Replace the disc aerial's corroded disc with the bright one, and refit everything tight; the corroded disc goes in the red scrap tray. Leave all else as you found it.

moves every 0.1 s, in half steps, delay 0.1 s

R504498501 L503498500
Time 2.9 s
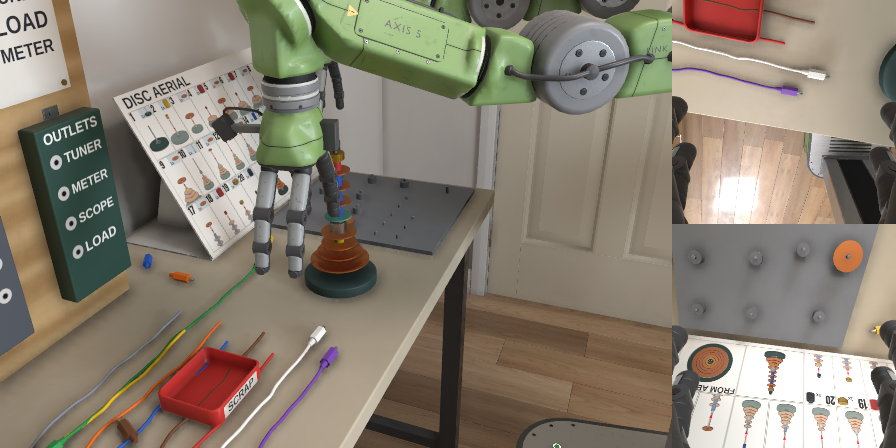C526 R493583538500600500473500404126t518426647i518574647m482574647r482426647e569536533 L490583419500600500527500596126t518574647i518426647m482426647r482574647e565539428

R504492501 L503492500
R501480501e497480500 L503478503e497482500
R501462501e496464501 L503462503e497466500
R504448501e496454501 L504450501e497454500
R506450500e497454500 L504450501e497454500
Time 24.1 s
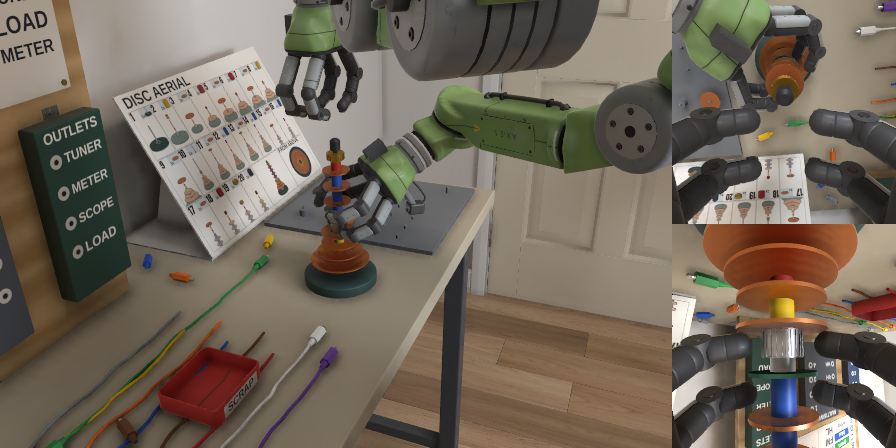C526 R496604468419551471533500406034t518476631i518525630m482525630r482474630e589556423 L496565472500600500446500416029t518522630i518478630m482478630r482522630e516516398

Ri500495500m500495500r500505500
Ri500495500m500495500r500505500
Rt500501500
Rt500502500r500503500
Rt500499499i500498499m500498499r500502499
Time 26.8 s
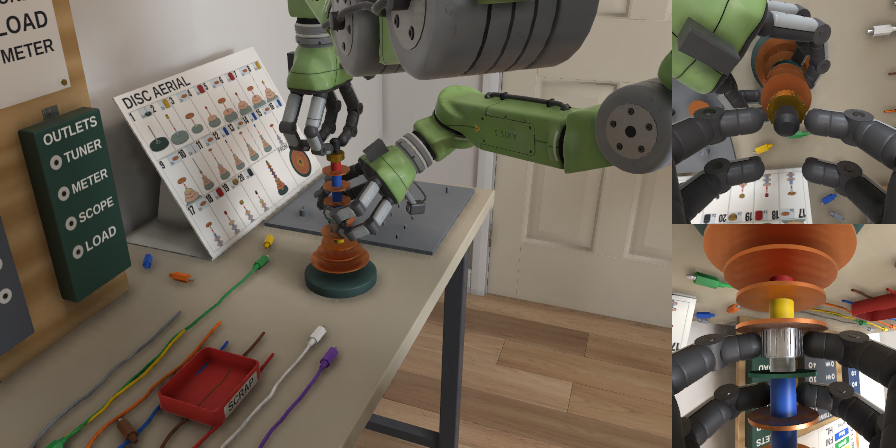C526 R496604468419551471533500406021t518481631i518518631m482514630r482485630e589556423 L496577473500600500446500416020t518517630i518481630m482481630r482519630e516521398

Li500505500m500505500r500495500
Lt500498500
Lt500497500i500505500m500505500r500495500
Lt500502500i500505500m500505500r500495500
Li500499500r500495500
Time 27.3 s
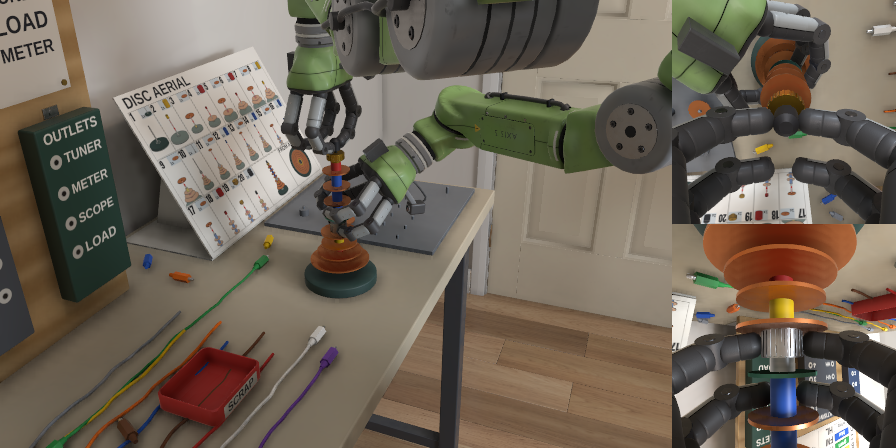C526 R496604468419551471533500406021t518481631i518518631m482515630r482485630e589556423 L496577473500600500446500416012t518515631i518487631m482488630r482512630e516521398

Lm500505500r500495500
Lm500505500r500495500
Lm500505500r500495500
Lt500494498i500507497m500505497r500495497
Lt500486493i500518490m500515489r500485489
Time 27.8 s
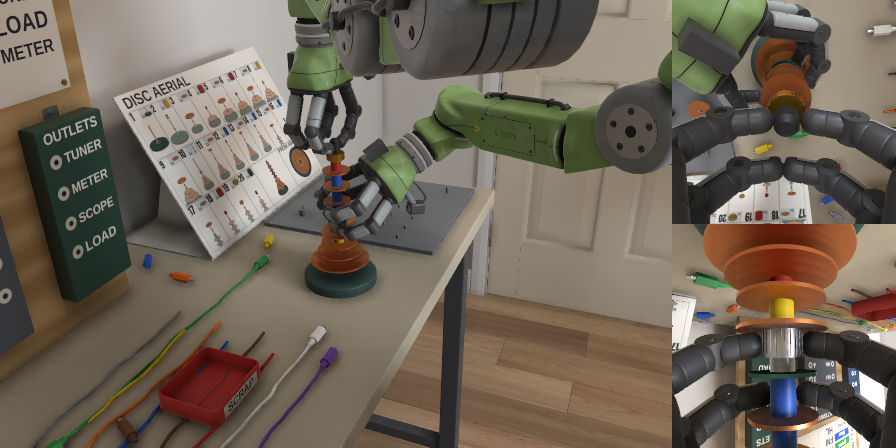C526 R496604468419551471533500406021t518481631i518518631m482515630r482485630e589556423 L496577473500600500446500416016t518517631i518486631m482493631r482506631e516521398

Lt500494501i500500501m500503500r500498500
Lt500495498i500508496m500509495r500491495
Lt500488492i500518488m500519487r500481487
Lt500481485i500528478m500527476r500473476
L500494497t500482487i500527479
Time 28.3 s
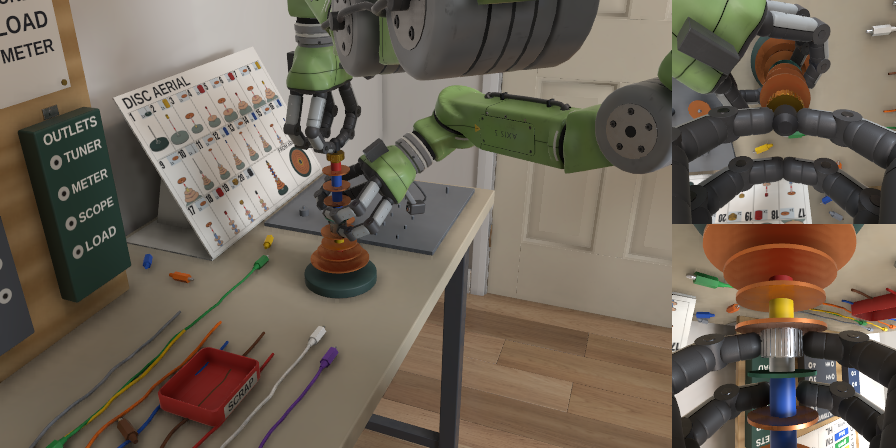C526 R496604468419551471533500406021t518481631i518518631m482515630r482485630e589556423 L496577473500600500446500416009t518513630i518487630m482494630r482506630e516521398

L500486497t500481487i500528479m500528476r500472476
L500478497m500527478r500473477
L500472497
L501474496
L501484493
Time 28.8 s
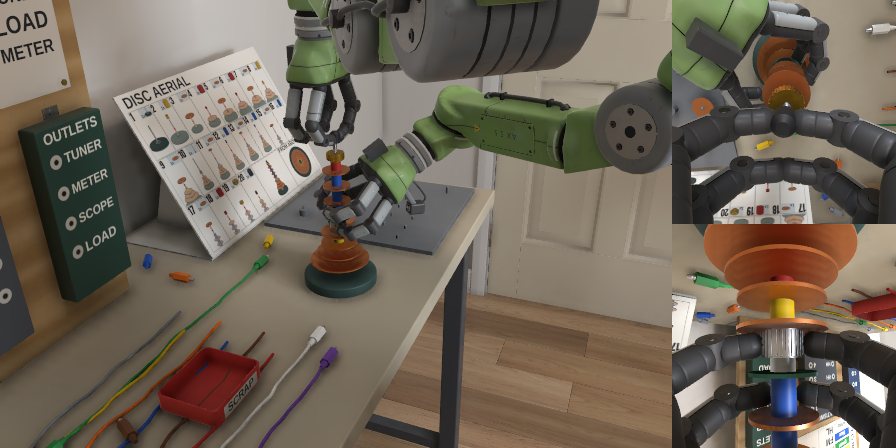C526 R496604468419551471533500406021t518481631i518518631m482515630r482485630e589556423 L496574473500600501446501416007t518511629i518488630m482495630r482505630e516521398

L500486497
hold
hold
hold
hold
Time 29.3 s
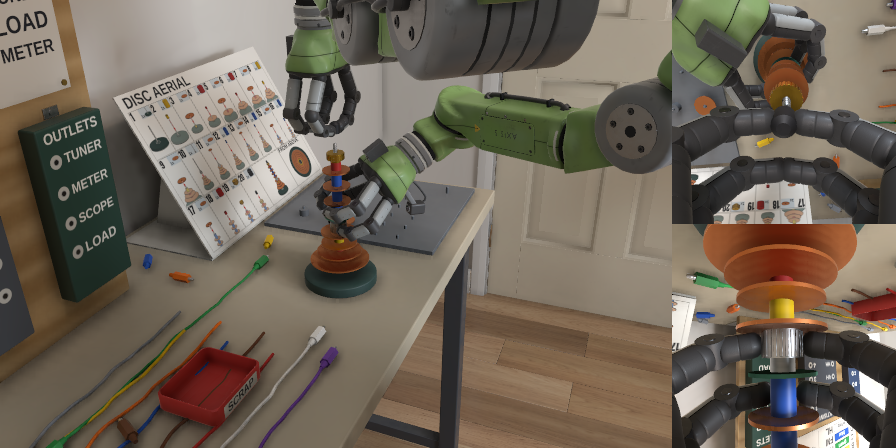C526 R496604468419551471533500406021t518481631i518518631m482515630r482485630e589556423 L496572473500600500446500416007t518511629i518488630m482495630r482505630e516519398

L497486483500504500500t500486491i500524484m500523483r500476482
L491476466500512500500t500489493i500520487m500520486r500479486
L482482438500528500500t500490494i500518489m500517488r500482488
L473496413500542500500t500491495i500516490m500516489r500484489
L470518401500554500500t500492496i500514492m500514491r500485491
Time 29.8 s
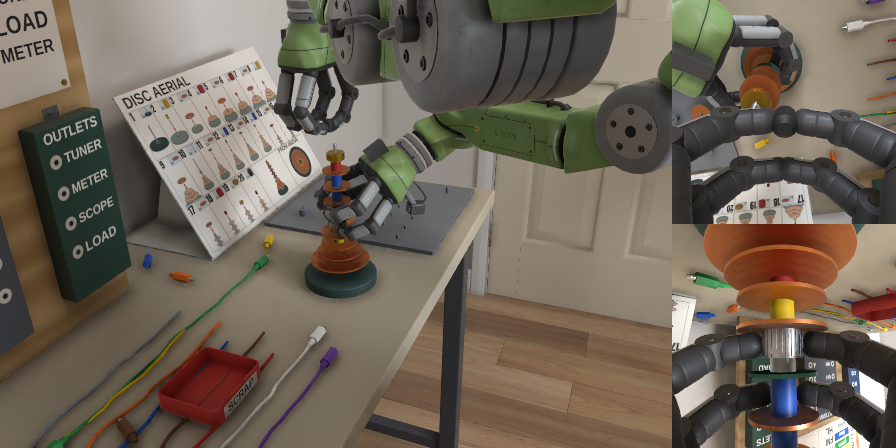C526 R496604468419551471533500406021t518481631i518518631m482515630r482485630e589556423 L493569462500600501432500427008t518512630i518488630m482495630r482505630e515525389

L473542407499562501500r500486491
L482572430497566500500t500492496i500513493m500513492r500487492
L491596455497564500500i500512493m500512492
L500608477500558500500t500493496m500512493
L505610489500554500500i500511494r500488493
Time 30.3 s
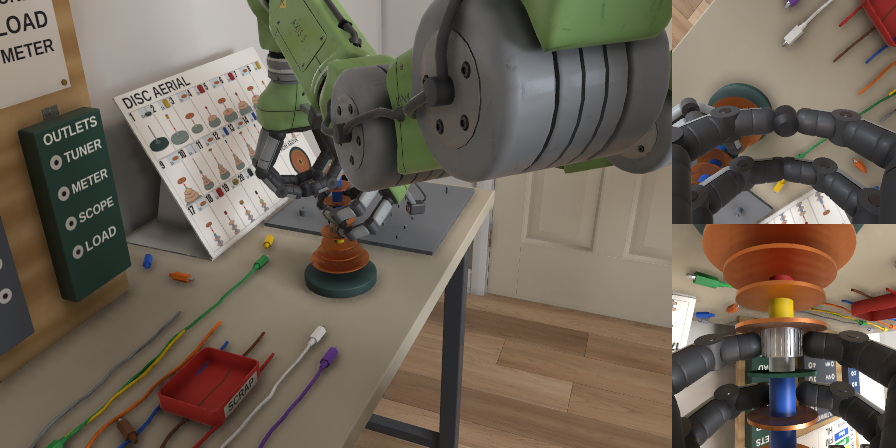C526 R496604468419551471533500406021t518481631i518518631m482515630r482485630e589556423 L489589446500600500403500474008t518513631i518488630m482495630r482505631e516542375

L507610496501550501500
L508610497501548501500
L507606498501548501500m500511493
L507598498501544501500
L506578500501534501500
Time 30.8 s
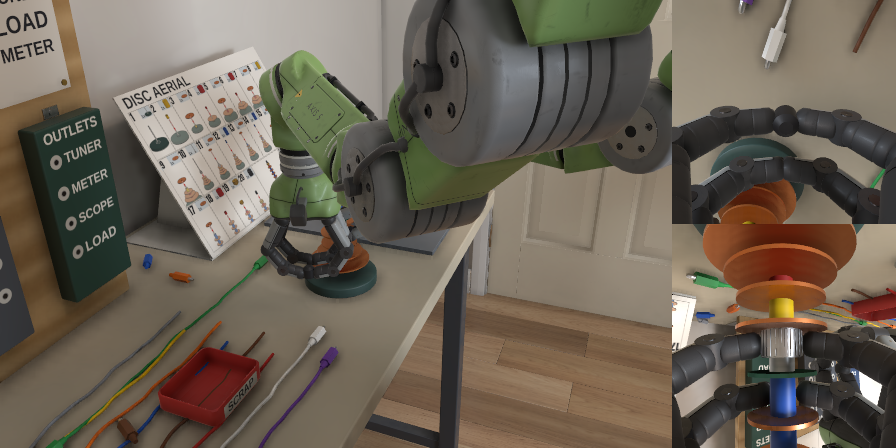C526 R496604468419551472533500406021t518481631i518518631m482515630r482485630e589556423 L491617446500600499402501517009t518513631i518488630m482495631r482505631e517549374

L504558499503524500500
L503540497503512500500
L501530496501504501500
L501526499
L501524499t500495497i500508496m500509495r500491495
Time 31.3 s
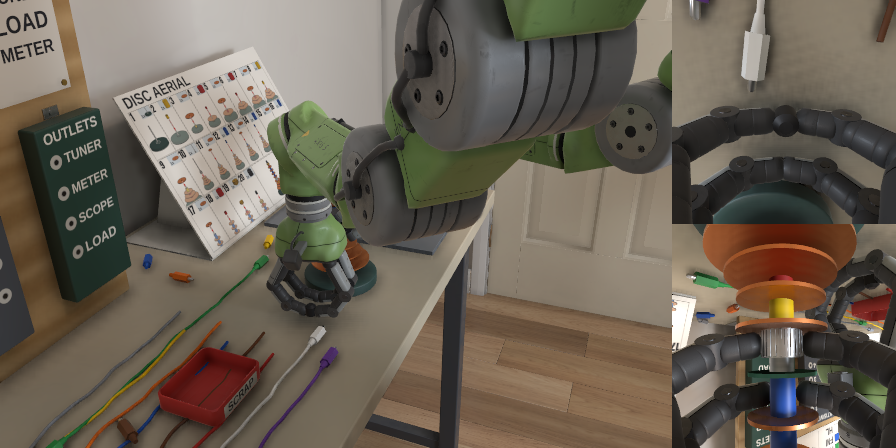C526 R496604468419551472533500406021t518481631i518518631m482515630r482485630e589556423 L491629446500600499404500529009t518513631i518488630m482495631r482505631e517550375

L500512500t500498499i500503499m500503499r500497499
Lt500501500i500499500m500499500r500501500
Lt500501500
Lt500502500i500499500m500499500r500502500
Lt500502500i500498500m500498500r500502500
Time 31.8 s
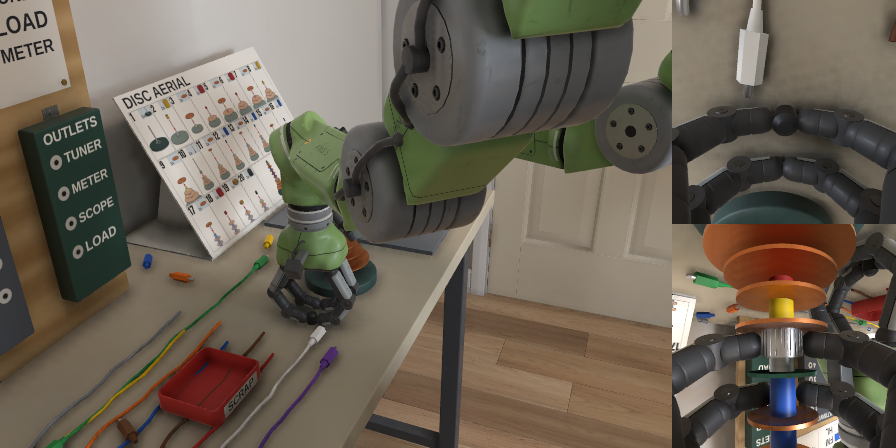C526 R496604468419551471533500406021t518481631i518518631m482515630r482485630e589556423 L491630446500600500404500528012t518514631i518486631m482493631r482507631e517550375

Lt500506500i500495500m500493500r500507500
Lt500512499i500488499m500485499r500517499
L500500497t500513500m500485500r500519499
Lt500510500i500493500m500490500r500511500
Lt500506500i500498500m500496500r500503500
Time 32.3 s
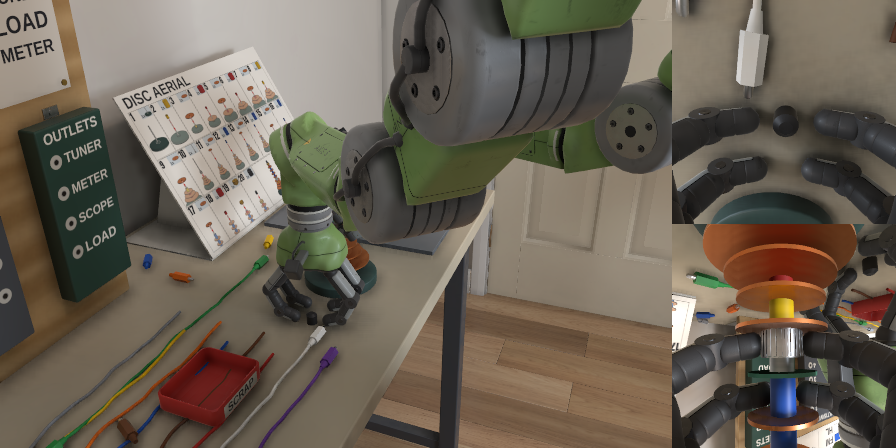C526 R496604468419551471533500406021t518481631i518518631m482515630r482485630e589556423 L491630446500600500404500528037t518528630i518475630m482479631r482524630e517550375

Li500502500
Lt500495500
Lt500501502m500502499r500498499
Lt500499501i500506498m500506498r500493498
Lt500495498i500511496m500510496r500489496
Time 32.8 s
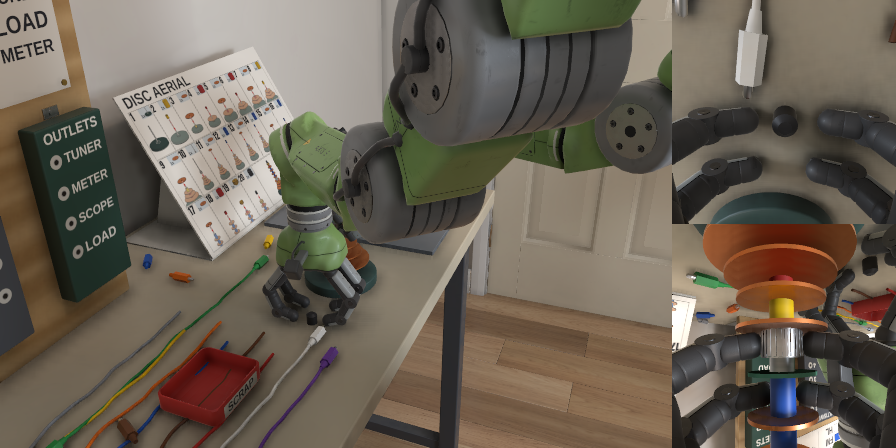C526 R496604468419551471533500406021t518481631i518518631m482515630r482485630e589556423 L491630446500600500404500528035t518528631i518478630m482480630r482521630e517550375

Lt500493497i500511496m500509496r500490496
Lt500495500i500496502m500495502r500505502
hold
hold
hold
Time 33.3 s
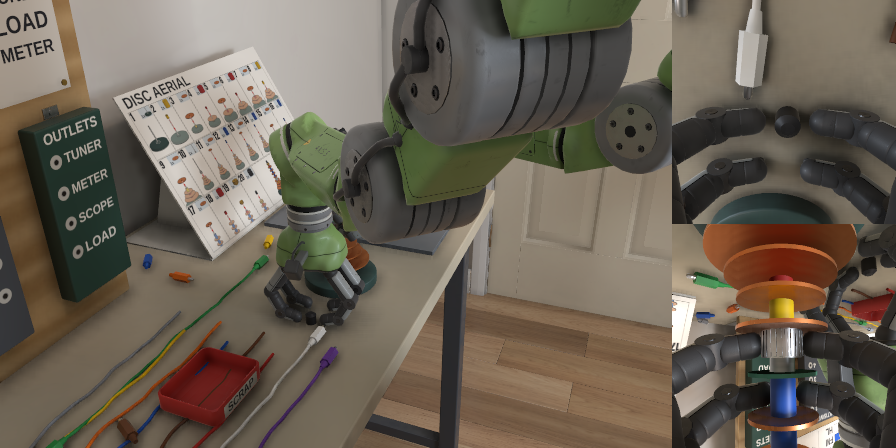C526 R496604468419551471533500406021t518481631i518518631m482515630r482485630e589556423 L491631446500600500404500528027t518522630i518479630m482480630r482521630e517550375

hold
hold
L501500499
L503500500
hold
Lm500499500
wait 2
L500486497
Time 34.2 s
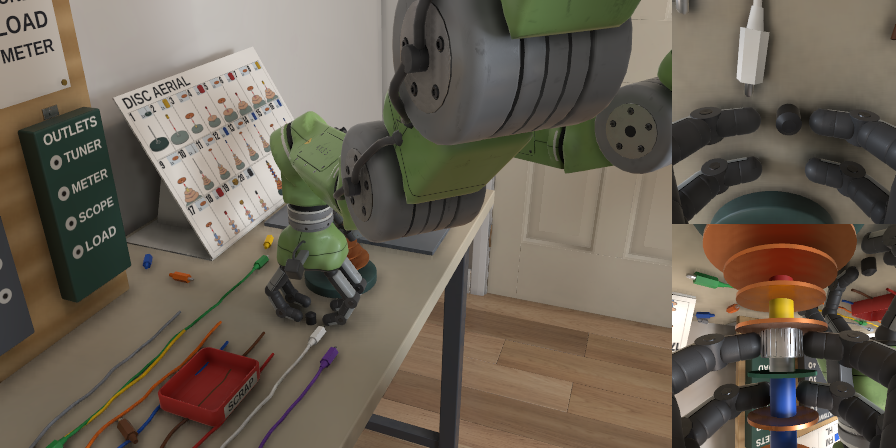C526 R496604468419551471533500406021t518481631i518518631m482515630r482485630e589556423 L492630446500600500404500528029t518523630i518478630m482478630r482523630e517550375

L500470497
L500458497
L501454499
L501456499
L500462500
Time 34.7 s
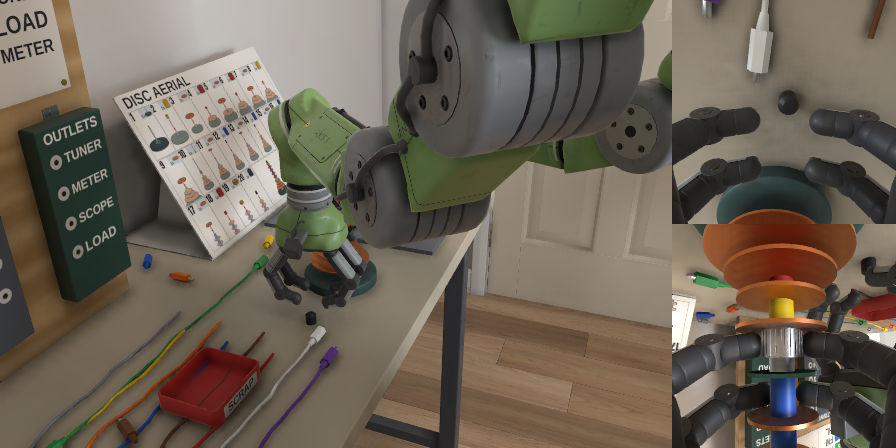C526 R496604468419551471533500406021t518481631i518518631m482515630r482485630e589556423 L492622446500600500404500528029t518523630i518477631m482477630r482523630e518550373

L500478497
hold
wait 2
Lt500502502i500498502m500498502r500502502
Lt500510509i500487511m500487511r500513511
Lt500528516i500469517m500469517r500531517
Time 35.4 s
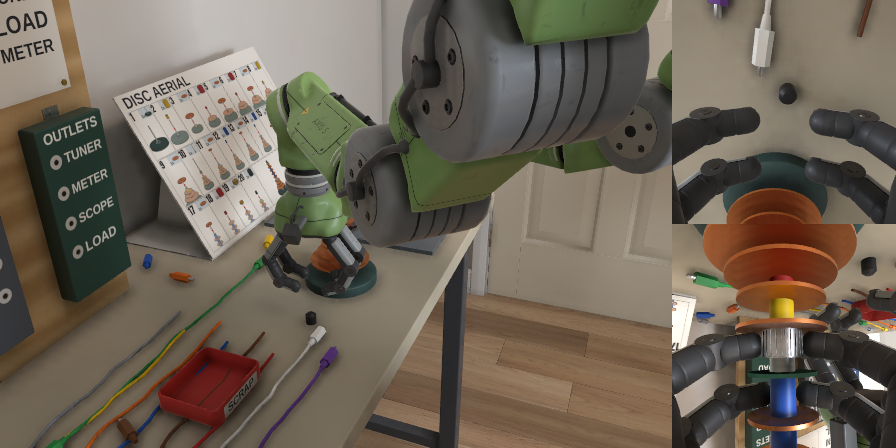C526 R496604468419551471533500406021t518481631i518518631m482515630r482485630e589556423 L492618446500600500404500528031t518524632i518476632m482476632r482524632e518550373

Lt500543514i500461514m500461514r500539514
Li500466506m500466506r500534506
hold
Lt500511498i500488498m500488498r500512498
Lr500506499
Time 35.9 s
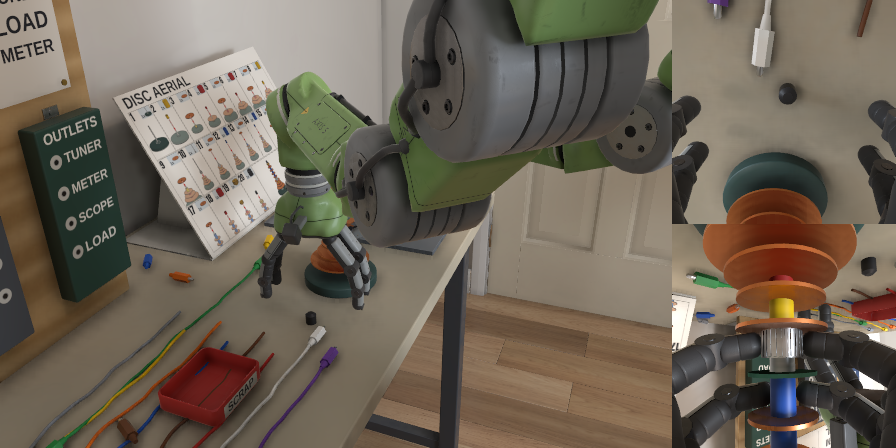C526 R496604468419551471533500406021t518481631i518518631m482515630r482485630e589556423 L492618446500600500404500528121t519568648i518431648m482431648r482569648e518550373

Lt500504499i500496499m500496499
Lt500502500
L500494497t500493500i500504500m500504500r500496500
L500478497t500487500i500510500m500510500r500491500
L500458497500506500500i500512500m500512500r500489500
